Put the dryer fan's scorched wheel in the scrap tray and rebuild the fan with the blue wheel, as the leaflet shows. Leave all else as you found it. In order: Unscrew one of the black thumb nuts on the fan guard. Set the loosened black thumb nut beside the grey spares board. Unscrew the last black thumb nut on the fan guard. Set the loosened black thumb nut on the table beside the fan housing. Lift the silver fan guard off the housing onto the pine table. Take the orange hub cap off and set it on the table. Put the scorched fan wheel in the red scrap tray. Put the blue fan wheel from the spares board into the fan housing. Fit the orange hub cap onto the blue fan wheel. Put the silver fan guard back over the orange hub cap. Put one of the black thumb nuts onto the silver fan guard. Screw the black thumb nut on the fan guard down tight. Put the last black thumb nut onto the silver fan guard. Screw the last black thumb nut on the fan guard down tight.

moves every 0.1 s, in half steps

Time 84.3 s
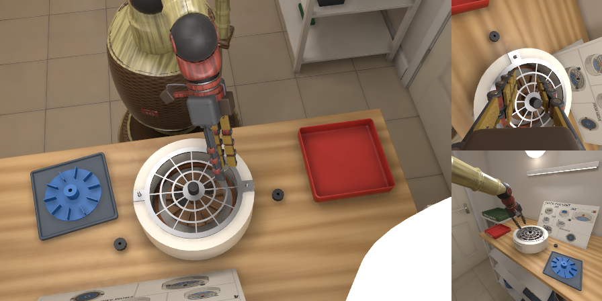C562 R496718356517586452467459415037e452628483

R448496507495580448500
R446496505494578446500
R450496506493574448500
R454498507494566450500
R463498505496552459500
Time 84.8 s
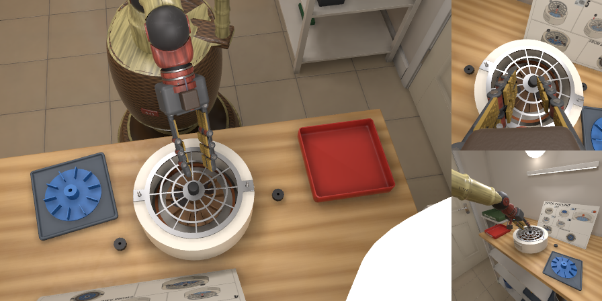C562 R483719357517575436409487461037e447629495

R474496503496536472500
R487496502498520485500
hold
hold
R497496503
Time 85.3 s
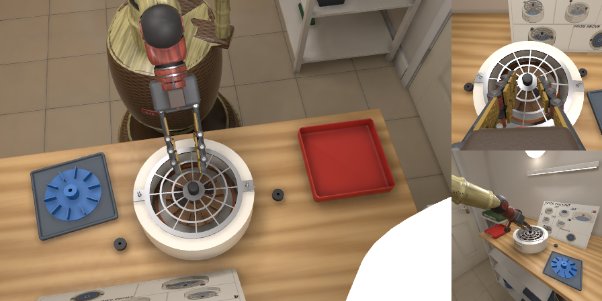C562 R480719357516572432403500478037e447629498

hold
hold
R499504498
R499510491
R500520485
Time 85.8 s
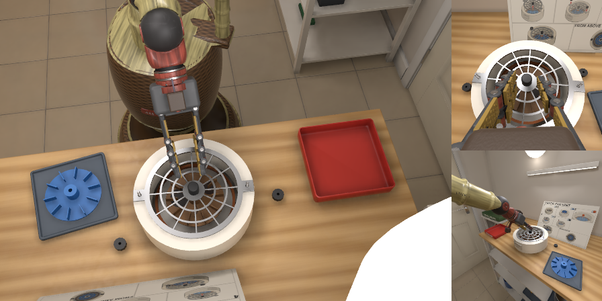C562 R480720355516572432403500477037e447629496

R500524481
R501526482
R501522484
R501516490
R500508494498498501475
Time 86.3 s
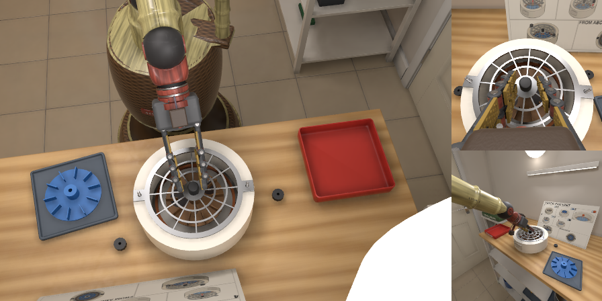C562 R480727351516572432403500477037e449630489

R501502498498500499500
hold
R499496502501502498500
hold
hold
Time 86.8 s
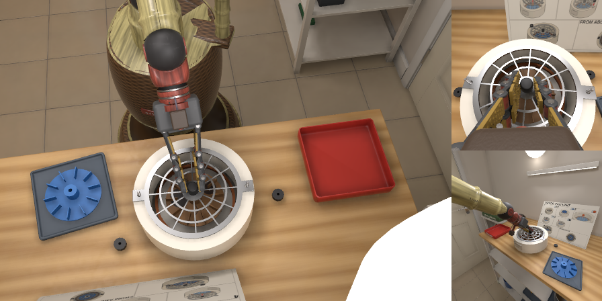C562 R481727350516571432402500478023e449630488

hold
hold
hold
R497490503
R497484503
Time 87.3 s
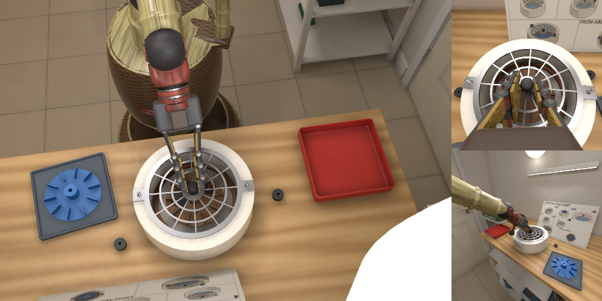C562 R481727350516572432402500478022e449630488

R497470503
R498458501
R498446501
R499440502
R509442497500498500500
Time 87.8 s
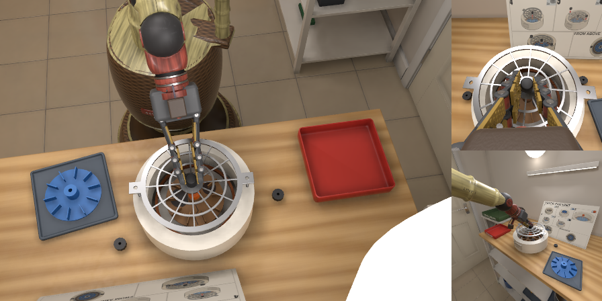C562 R481715350516572432402500478022e448629492

R526452489500496500500
R551474476500492500500
R571492467498488499500
R585506461498486499500
R594510458498486499500
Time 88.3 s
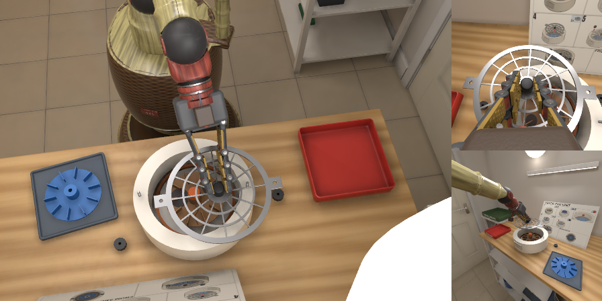C562 R497712342521572434405500470022e451629484

R599512457498486499500
R599514457499486498500
R596514458499486498500
R597512456499488498500
R597512456499488498500
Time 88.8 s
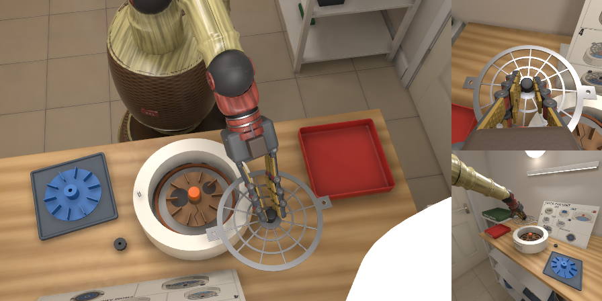C562 R523717330528572437409500459022e461634466

R597514456498488499500
R594516460498490499500
R587518462497492497500
R570528469497492497500
R548540479
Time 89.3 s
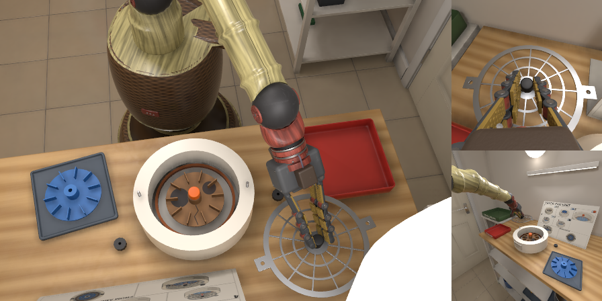C562 R545724319533572439412500452022e473642450

R526554491
R509564499
R499570502
R497570503500498500500
R497566503
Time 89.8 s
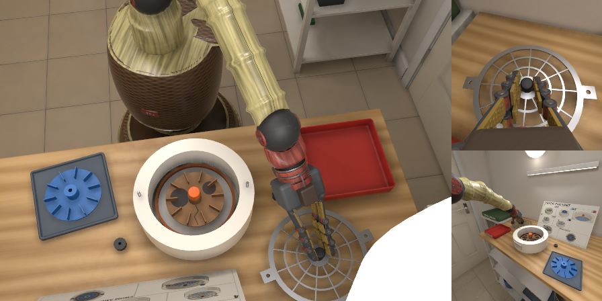C562 R547742318534572439413500451022e477648444

R497552503
R497532503
R497516503
hold
hold
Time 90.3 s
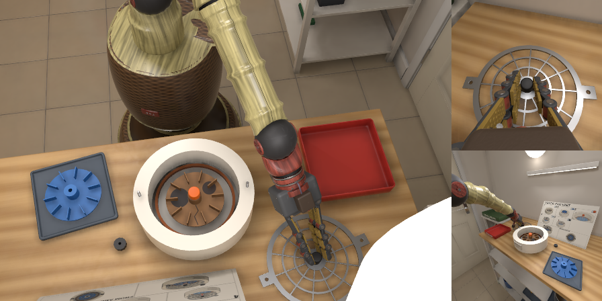C562 R547749318534571439413500451022e478651442

hold
R499500502500500500513
hold
hold
hold
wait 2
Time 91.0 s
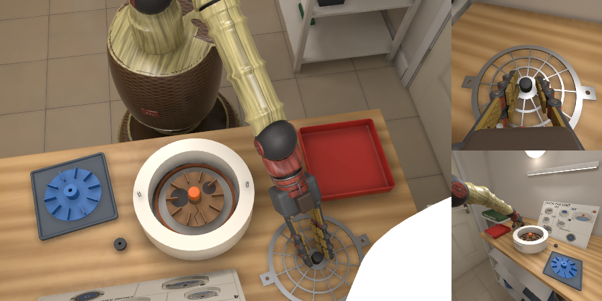C562 R547749318534571439413500451035e478651442

hold
hold
R499496504
R499486504
R499474504
R498448501
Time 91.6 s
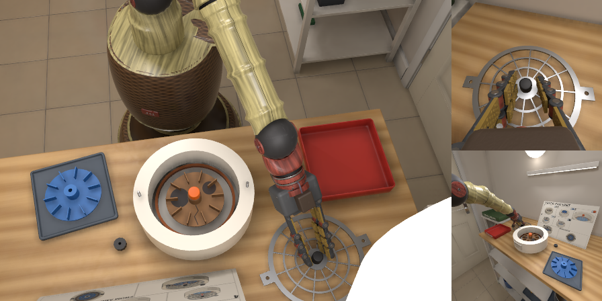C562 R547748318534571439413500451035e478650442

R498430501
R495416503500500500500
R489422507504502501506
R471434514509504505500
R451450523514504508500
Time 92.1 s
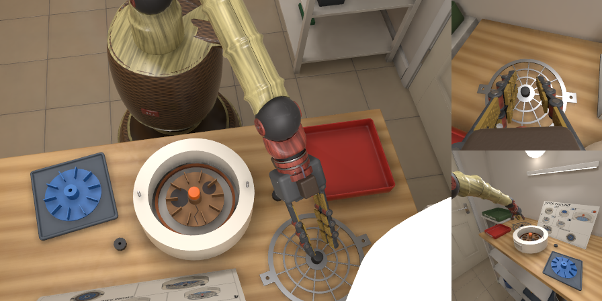C562 R545730319532574441412500452035e475644447

R427468534522506511500
R410482542527508514500
R401490545529510515500
R400492547531512516500
R397496550533512514500
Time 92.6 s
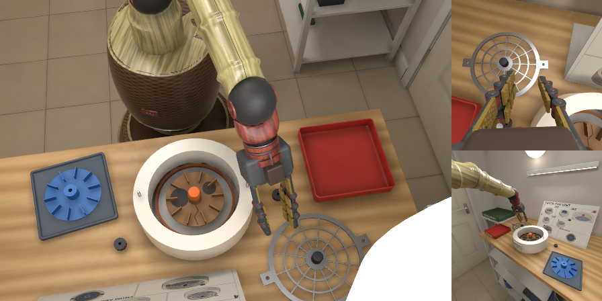C562 R522726329519588457409500459041e467639452

R397494548533512514500
R397494548533514514500
R397492548533514514500
R397492548534514512500
R400496547533514510500
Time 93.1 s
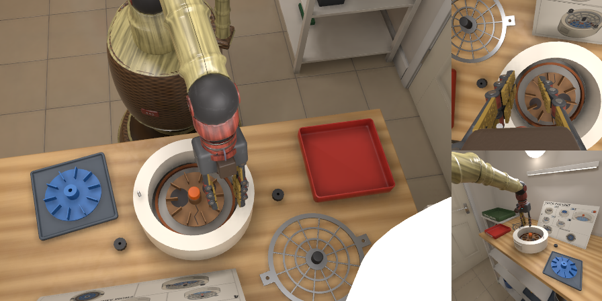C562 R496724341506598482405500470041e461637452

R414502543529512509500
R431508535525510508500
R455510524517508507500
R475510513509504505500
R489506507
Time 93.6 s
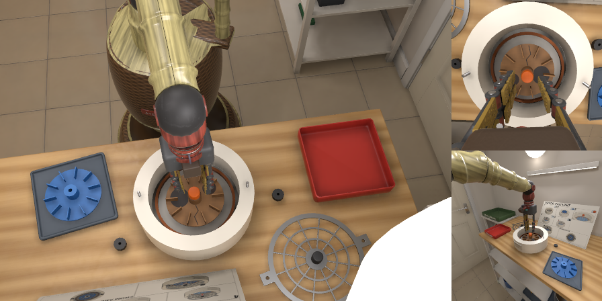C562 R481726349500600499403500477041e458637449

hold
hold
hold
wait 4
R499504502
R500514500
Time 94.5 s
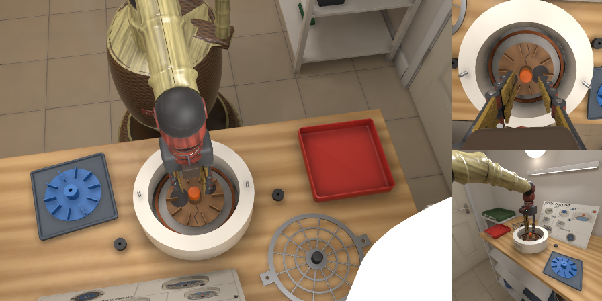C562 R481727349500600500403500477041e458637449

R500526500
R498530501
R497526503
R499516502500498500475
hold
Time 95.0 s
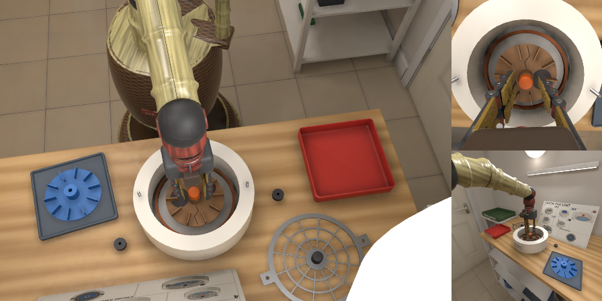C562 R481734348500600500403500477041e458639447

R499500502500502500500
R497496503
hold
hold
hold
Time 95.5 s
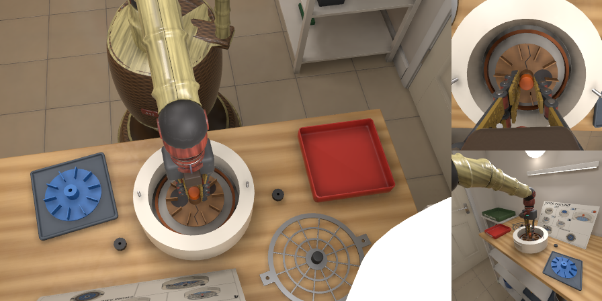C562 R481735348500600500403500478025e459639447

hold
hold
R498494501
R498488501
R498478501
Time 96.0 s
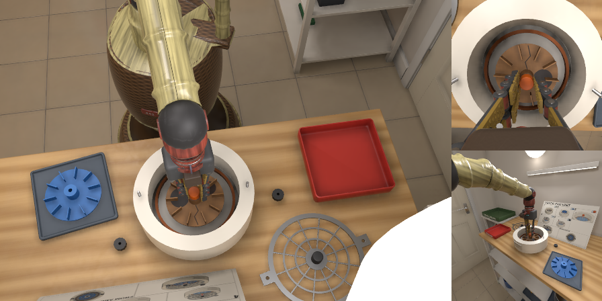C562 R481735348500600501403500478024e459639447

R498464501
R499448504
R503440505
R519444512500496500500
R539458522500492500500
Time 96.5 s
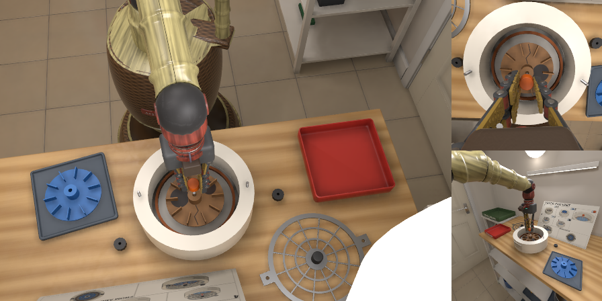C562 R483723349500600500403500477024e458637450

R564478536500486500500
R583494548500482500500
R596504554500480500500
R600508556501478498500
R600510556501478498500
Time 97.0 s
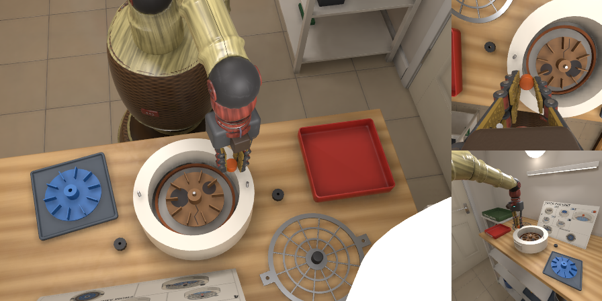C562 R504722360499600500408499462024e465635456

R596512554501478498500
R584520547501482498500
R564534538501486498500
R537552524501492498500
R517564512501496498500
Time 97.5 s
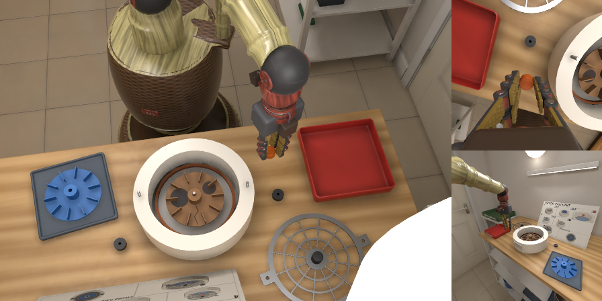C562 R524730371499600500414499449024e471636458

R503572503
R499576504
R499570504
R499560504
R497540503
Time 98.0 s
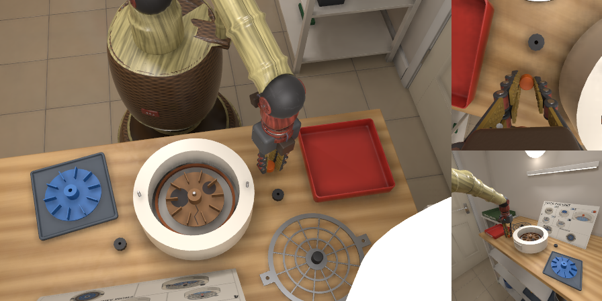C562 R525749371499600500414499448024e474640454

R497522503
hold
R499500502
hold
hold
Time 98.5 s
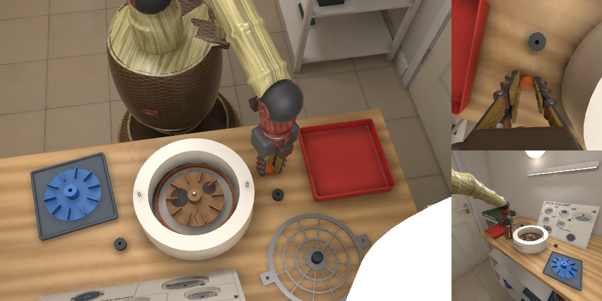C562 R524752371499600500414500448024e475641453

R499496502
hold
hold
hold
R497496503500500500515
hold
hold
R499496502
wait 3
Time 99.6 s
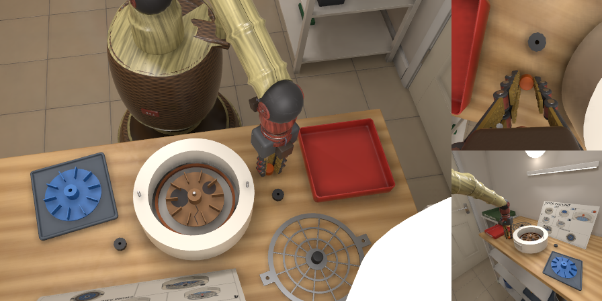C562 R524752371499600500414500448024e475641453

hold
hold
hold
hold
R499490502
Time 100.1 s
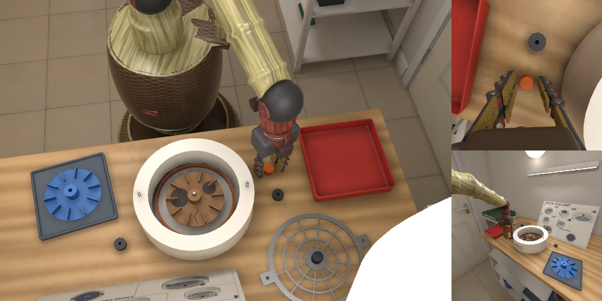C562 R524752371499600500414500448039e475641453

R499482502
R499460502
R498440501
R498422501
R497416503
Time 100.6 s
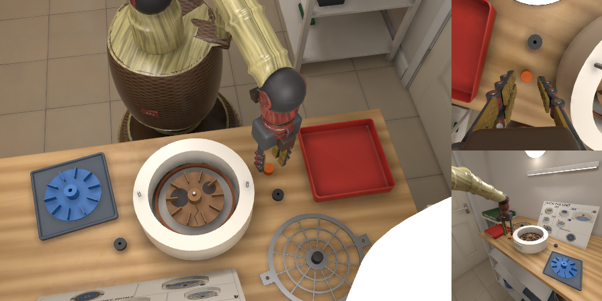C562 R524741371499600500414500448039e473638456

R494418500499500498500
R486426498495502496503
R463442491486506492500
R440460484477512487500
R419476477466516481500
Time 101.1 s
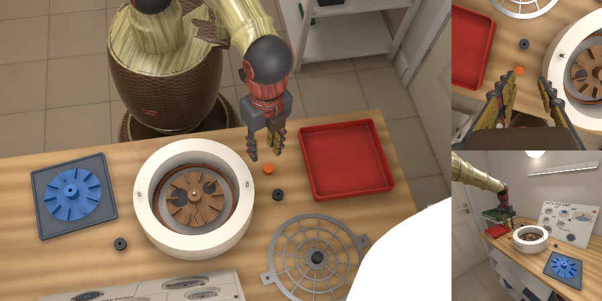C562 R518725369505599491412500452039e465632465

R406488471460520481500
R397494468455522482500
R395496468453522482500
R399500469453520483500
R404502473456520487500
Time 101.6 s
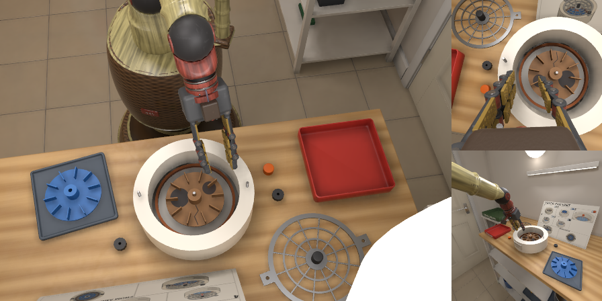C562 R492724360517586452405501468042e450628486

R419510477463516491500
R440520484473512494500
R465524491484508497500
R484522497492504500500
R494512500
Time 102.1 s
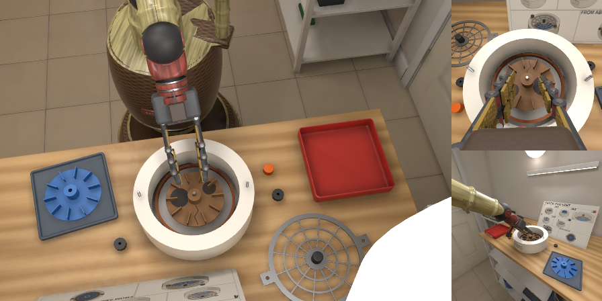C562 R480729356516573434403501477042e448630492

hold
hold
hold
R498504499
R500512494
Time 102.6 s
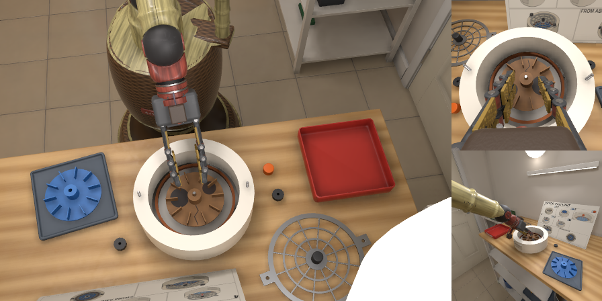C562 R479731356516573434403500477042e448630491

R502522488
R503526484
R503526482
R503522484
R502514488499500502500
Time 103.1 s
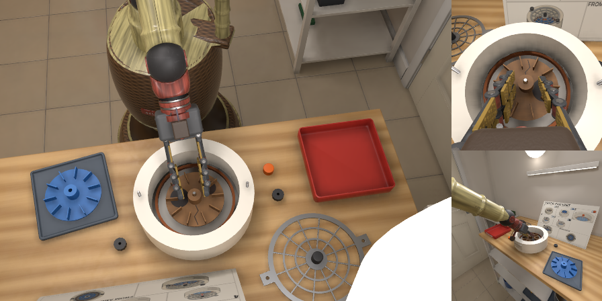C562 R480738351515573434403500477042e450632484

R500508494499498502478
hold
R498498501499502498500
hold
hold
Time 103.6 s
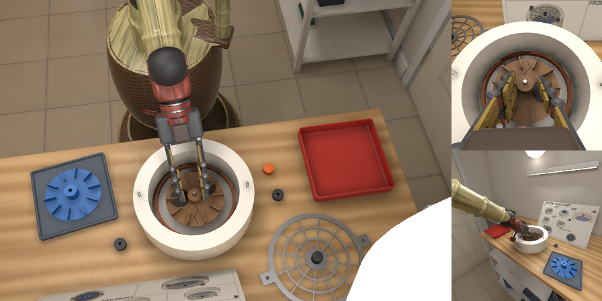C562 R481739350515573433403500478035e450632482

R499496502
hold
hold
hold
R497490503
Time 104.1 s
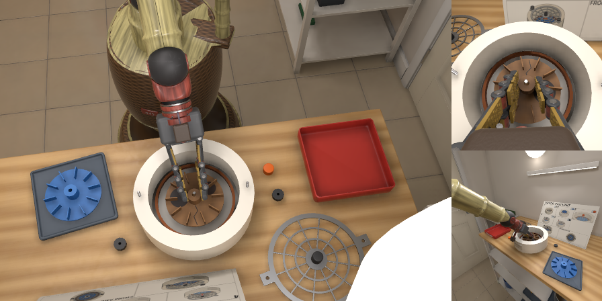C562 R481739350516573434403500478028e450632482

R497482503
R496470501
R496458501
R498448501
R497442503
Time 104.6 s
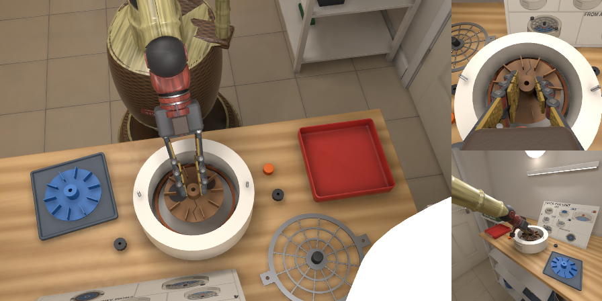C562 R481730350515573434403500478028e449631485

R498430501
R499418502
R513422506500498500500
R530438511500494500500
R557464519500488500500
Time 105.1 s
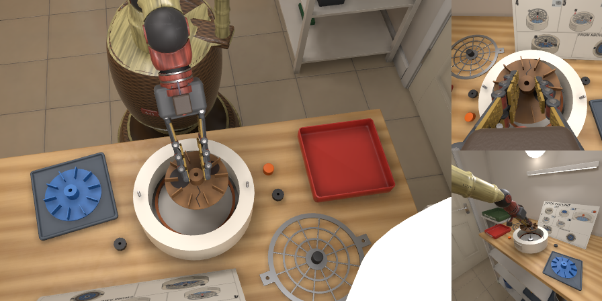C562 R485713351517573434403500475028e448628492

R579486528500484500500
R596504534500480500500
R605512538501478498500
R609516540501476498500
R609516540501476498500
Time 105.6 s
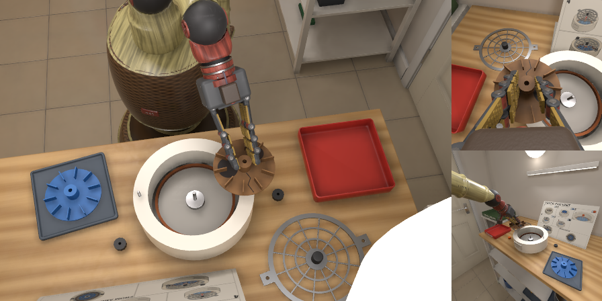C562 R511716360528574438409499459028e449628492

R609516540501478498500
R609516540501478498500
R611516540499478498500
R611514542499478498500
R609516541501478498500
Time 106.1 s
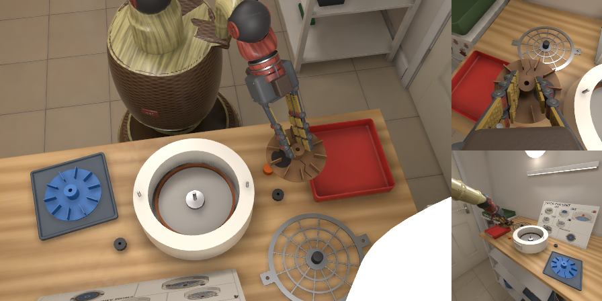C562 R539721369538573444418499443028e455629487

R609516540501478498500
R607516539501480498500
R603518540501480498500
R588524535501484498500
R567534527501488498500
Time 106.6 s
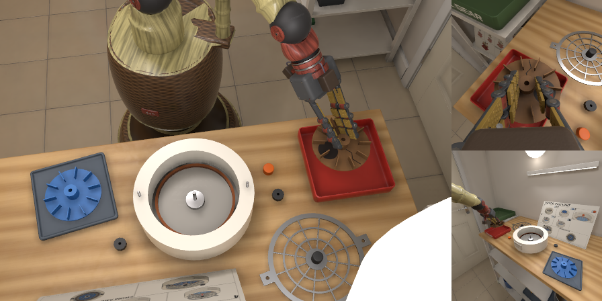C562 R565727378547574451428500431028e464632480

R539546516499492498500
R516552509
R503542505
R499526504
R499512504
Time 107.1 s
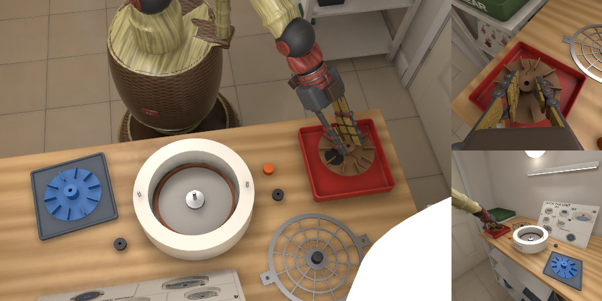C562 R568738379549573452430500429028e470635476

hold
R498496501
hold
hold
R500504500
